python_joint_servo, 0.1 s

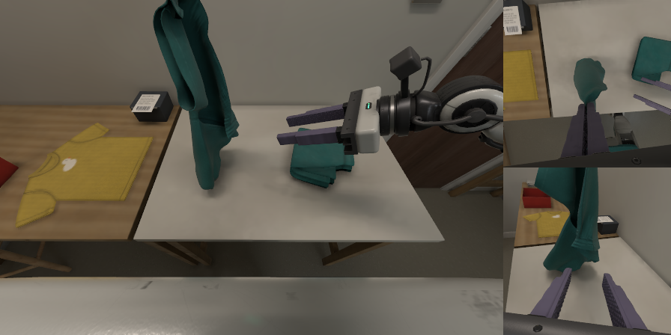R joints 81 71 -82 129 -80 33 -14, 441 -82 1020, 37 78 -50, 91 -42 0, 54. L joints 138 12 -106 55 -48 112 -131, 463 105 1248, 0 0 -100, 7 -100 0, 3. Torso joints 332. Base. Head 0 54. Camera 143 0 1291, 58 0 -81, 0 -100 0
right.servo_j([1.417, 1.235, -1.425, 2.247, -1.405, 0.572, -0.239])
right.gripper.move(0.054)
left.servo_j([2.404, 0.209, -1.853, 0.967, -0.841, 1.963, -2.289])
left.gripper.move(0.003)
torso.move(0.332)
base.move(0.000, 0.000, 0.000)
head.move(0.001, 0.950)

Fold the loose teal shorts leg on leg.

right.servo_j([1.447, 1.213, -1.458, 2.329, -1.704, 0.561, 0.123])
left.servo_j([2.412, 0.201, -1.862, 0.973, -0.832, 1.949, -2.204])
left.gripper.move(0.000)
head.move(0.002, 0.949)
